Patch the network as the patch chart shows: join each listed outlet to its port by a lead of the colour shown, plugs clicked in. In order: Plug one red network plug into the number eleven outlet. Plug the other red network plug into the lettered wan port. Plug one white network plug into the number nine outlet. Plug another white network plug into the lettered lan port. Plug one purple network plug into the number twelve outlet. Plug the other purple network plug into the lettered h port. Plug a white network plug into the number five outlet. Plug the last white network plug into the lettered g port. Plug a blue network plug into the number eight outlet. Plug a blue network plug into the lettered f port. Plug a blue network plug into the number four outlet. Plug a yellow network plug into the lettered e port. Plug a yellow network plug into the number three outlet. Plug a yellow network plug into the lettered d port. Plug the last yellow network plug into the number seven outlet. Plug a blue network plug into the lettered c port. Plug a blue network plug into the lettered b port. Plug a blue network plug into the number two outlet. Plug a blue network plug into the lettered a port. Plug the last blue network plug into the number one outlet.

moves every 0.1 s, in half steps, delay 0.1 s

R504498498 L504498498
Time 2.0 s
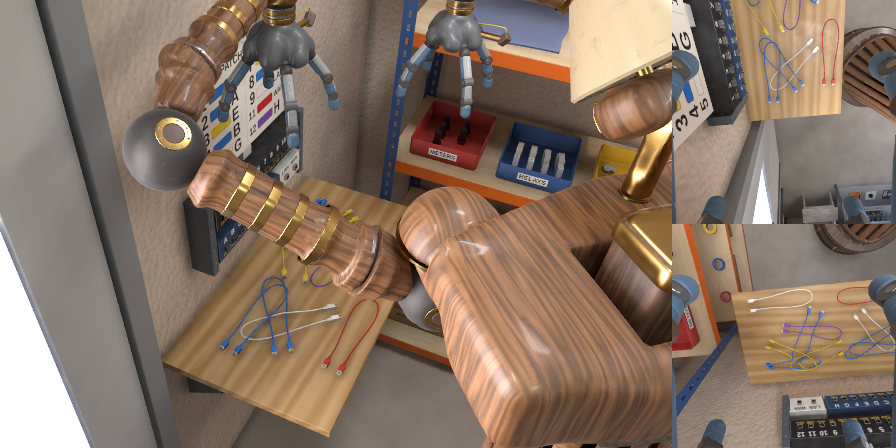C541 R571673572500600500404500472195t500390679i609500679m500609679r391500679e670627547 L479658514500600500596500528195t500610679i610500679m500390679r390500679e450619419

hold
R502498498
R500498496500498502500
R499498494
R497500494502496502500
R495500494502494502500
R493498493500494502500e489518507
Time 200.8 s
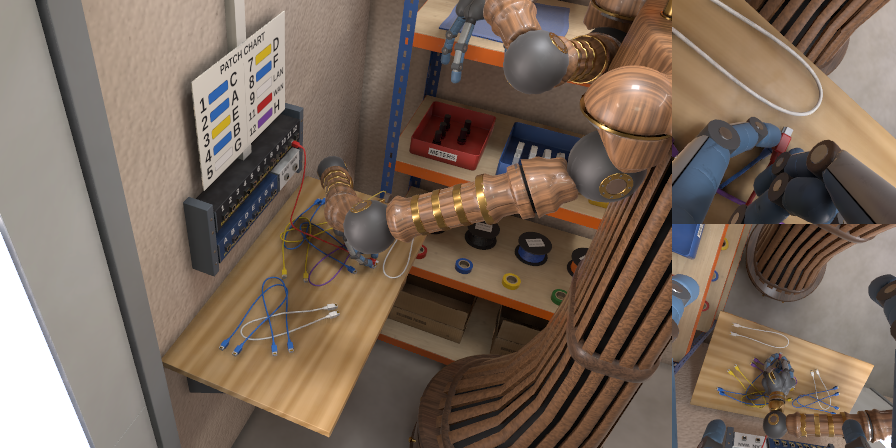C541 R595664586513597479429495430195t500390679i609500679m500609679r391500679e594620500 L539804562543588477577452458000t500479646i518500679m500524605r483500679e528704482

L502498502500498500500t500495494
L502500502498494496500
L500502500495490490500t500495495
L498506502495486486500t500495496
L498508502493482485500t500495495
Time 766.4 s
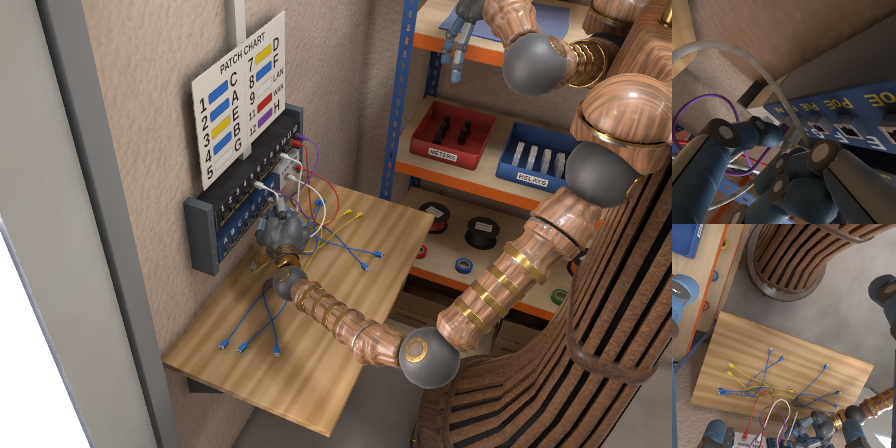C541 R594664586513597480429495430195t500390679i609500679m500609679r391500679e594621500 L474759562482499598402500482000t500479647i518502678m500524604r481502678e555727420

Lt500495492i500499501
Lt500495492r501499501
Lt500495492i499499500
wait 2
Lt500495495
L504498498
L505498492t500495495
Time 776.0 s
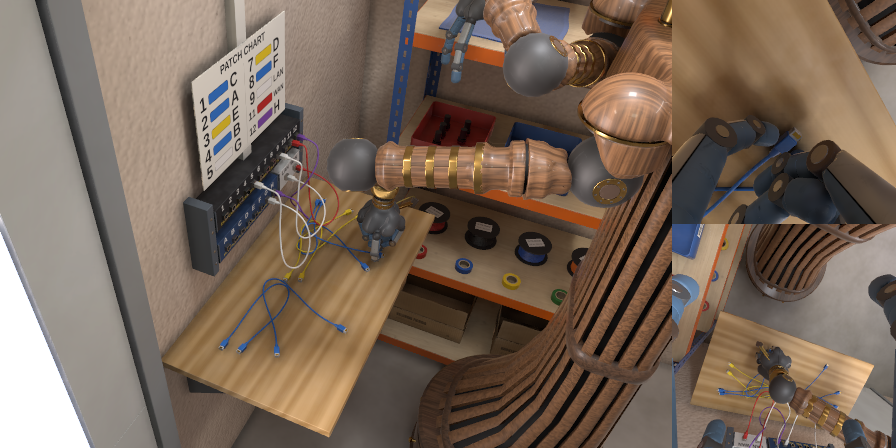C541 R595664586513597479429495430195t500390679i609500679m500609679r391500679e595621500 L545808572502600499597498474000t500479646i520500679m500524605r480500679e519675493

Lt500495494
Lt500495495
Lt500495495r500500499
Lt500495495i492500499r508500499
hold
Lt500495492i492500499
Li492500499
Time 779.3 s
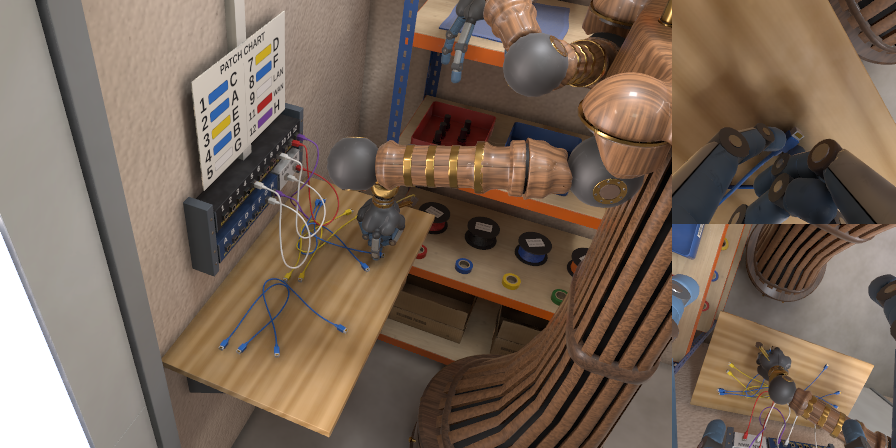C541 R595664586513597479429495430195t500390679i609500679m500609679r391500679e595621500 L545807572501600499597498474000t500479647i512501680m500525604r484500683e518674493

hold
hold
hold
L504500498
L506496497
L510494497t500495493i499499499
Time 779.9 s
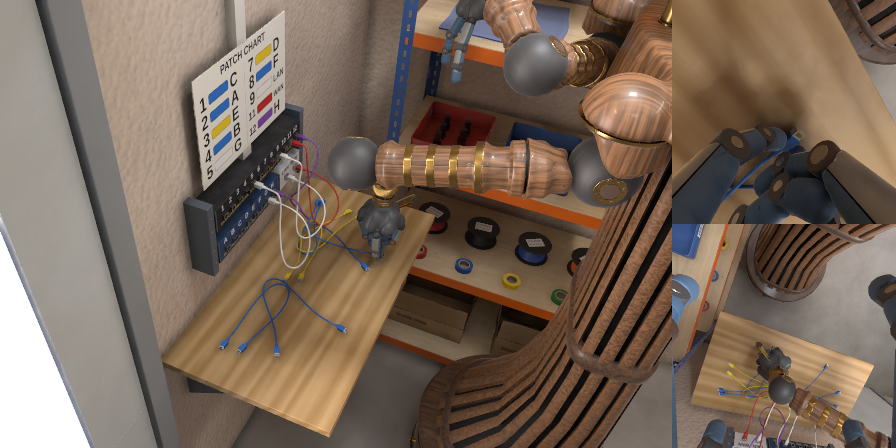C541 R595664586513597479429495430195t500390679i609500679m500609679r391500679e595621500 L545807572501600499597498474000t500479647i510501680m500524605r483500683e518674493

L512492497
L508492499t500495494i502496499
Lt500495495i498497498r508500497
Lt500495495i494498496
Lt500495496i489500495
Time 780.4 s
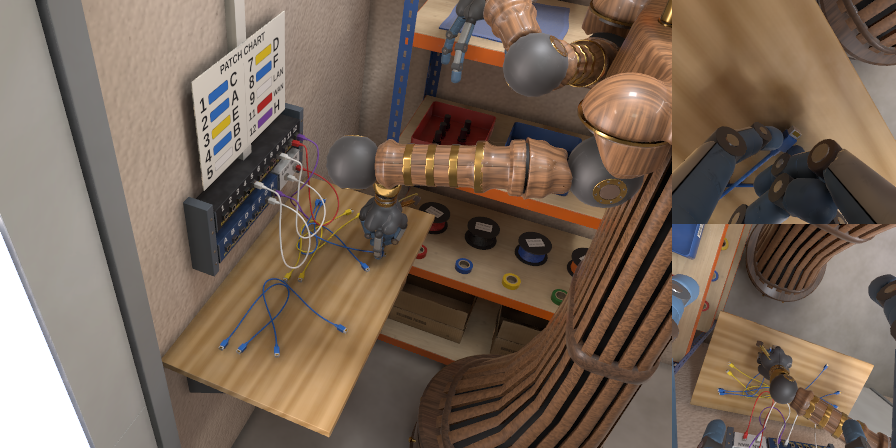C541 R595664586513597479429495430195t500390679i609500679m500609679r391500679e595621500 L546805571502600499597498474000t500479647i514498680m500524604r485500683e518673493

hold
L502494500
L504488500
L502482500
L500476500500502500500
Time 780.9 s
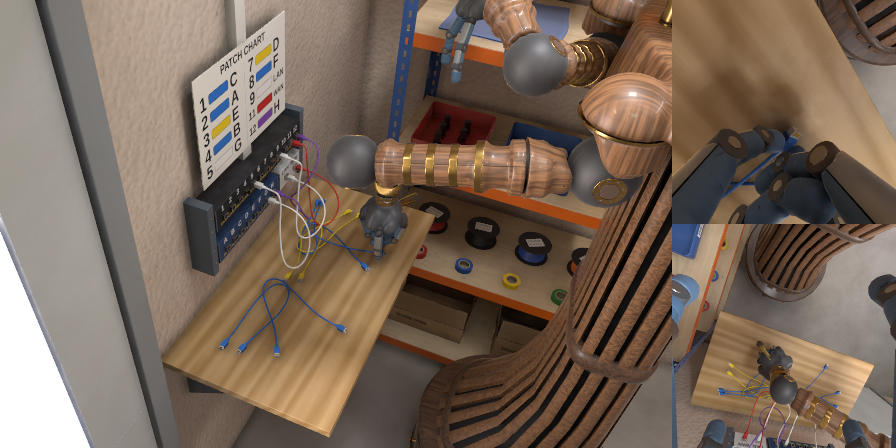C541 R595664586513597479429495430195t500390679i609500679m500609679r391500679e595621500 L546804571502600499597498474000t500479649i511498679m500524605r483500684e518672493

L498472498498506500500
L495474492496512500500
L493480489494518503500
L487484485494522503500
L484488481492528503500
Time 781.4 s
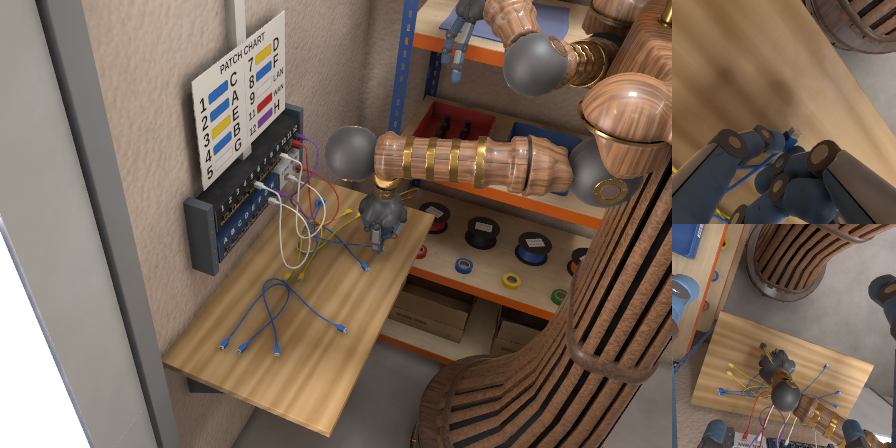C541 R595664586513597479429495430195t500390679i609500679m500609679r391500679e595621500 L545798570501600497594498466000t500479650i511498679m500524605r483500684e517667492

L484492479490532503500
L484494479490532505500
L482496478492532505500
L484500479492532505500
L484502481492530505500
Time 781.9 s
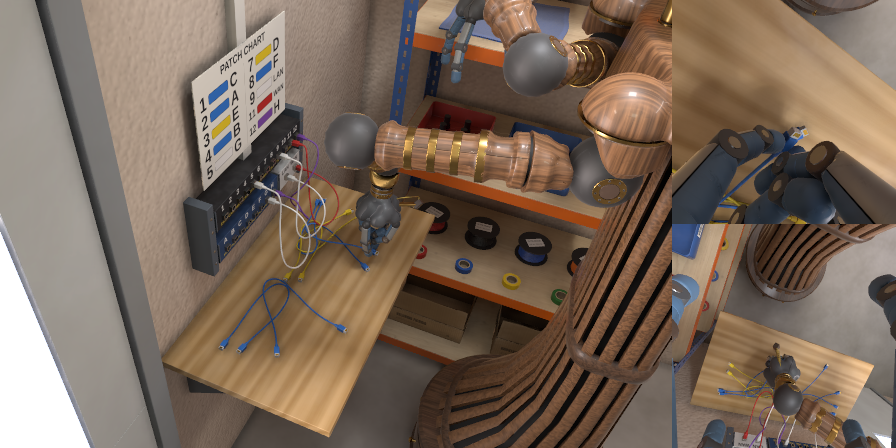C541 R595664586513597479429495430195t500390679i609500679m500609679r391500679e595621500 L539796563495599490580498440000t500479649i511498679m500524605r483500684e517661494

L488504483494524505500
L491508487496518504500
L495512492496512504500e500514496
L500514496498506502500e499526490
L502516498e499530486
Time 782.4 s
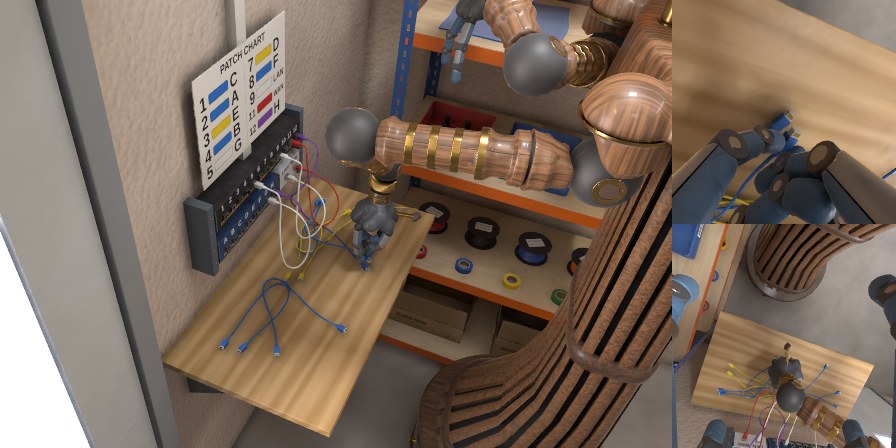C541 R595664586513597479429495430195t500390679i609500679m500609679r391500679e595621500 L535798559490599487566497425000t500479649i511498679m500524605r483500684e517660495

L502514500500502502500e501534490
L502510502
L502504502
L502502502
hold
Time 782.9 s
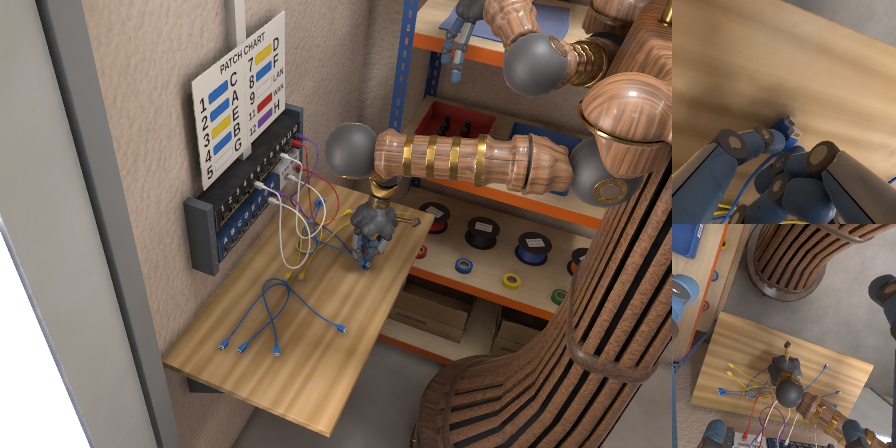C541 R595664586513597480429495430195t500390679i609500679m500609679r391500679e595621500 L535802559488598487564498424000t500479649i511498679m500524605r483500684e517666493

hold
L502498500
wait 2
L506500501
L510500501
L510504501
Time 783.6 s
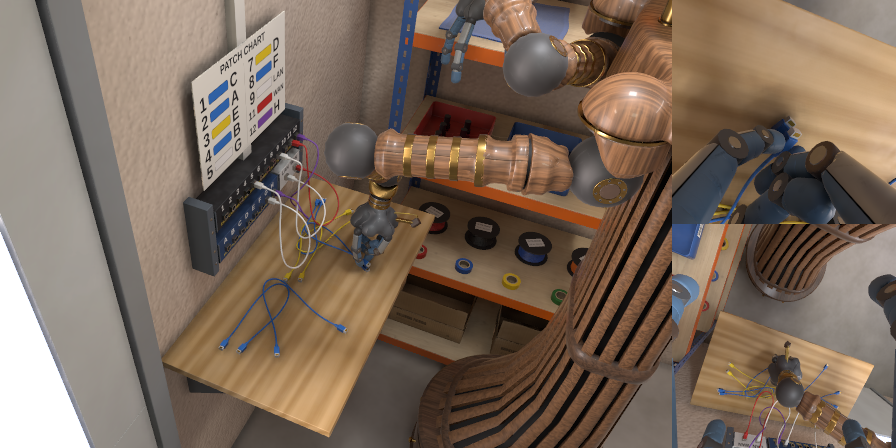C541 R595664586513597479429495430195t500390679i609500679m500609679r391500679e595621500 L535802559488598487564498424000t500479649i511498679m500524605r483500684e517666493

L506506501
L504506502
L504504500
hold
hold
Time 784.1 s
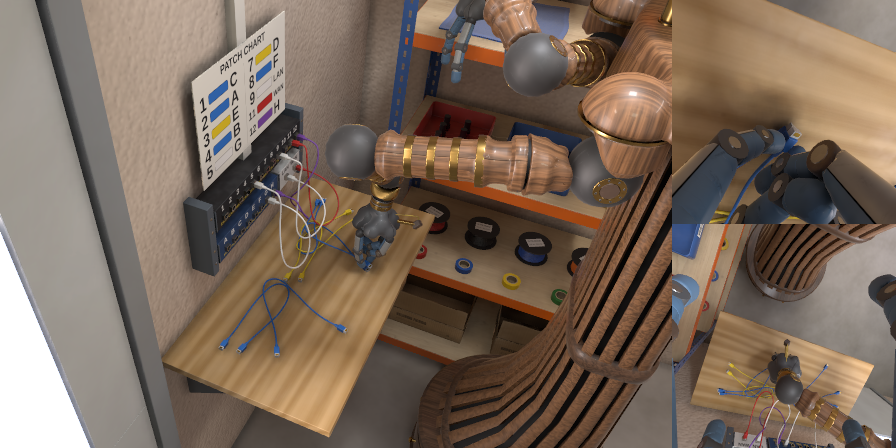C541 R595664586513597479429495430195t500390679i609500679m500609679r391500679e595621500 L537804559488598487564498424000t500479650i511498679m500524605r483500684e517667493

L502498502
hold
Lt500495492i507500501r492500501
Li508500501
Lr492500501
Li505500500r492500500
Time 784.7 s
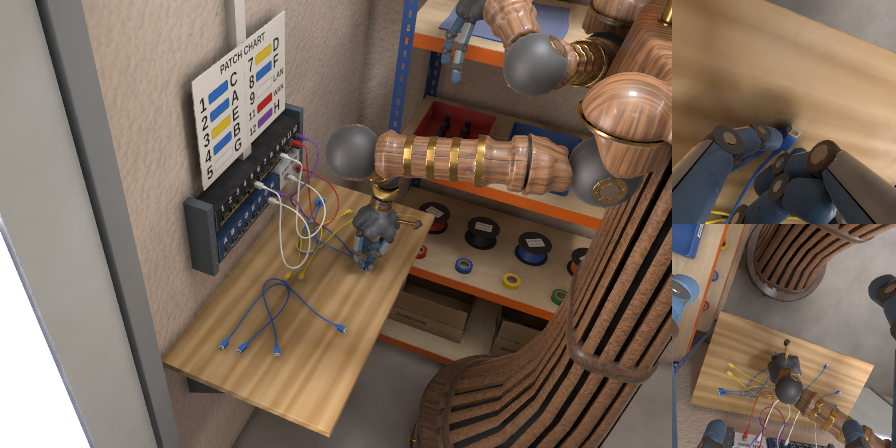C541 R595664586513597479429495430195t500390679i609500679m500609679r391500679e595621500 L537804559488598487564498424000t500479647i514498679m500524605r479500684e517667493

Lt500495494i501501499r500500498
Lt500495495r504500497
Lt500495496i499501500r508500496
Li499501500r507500496
Lr505500497
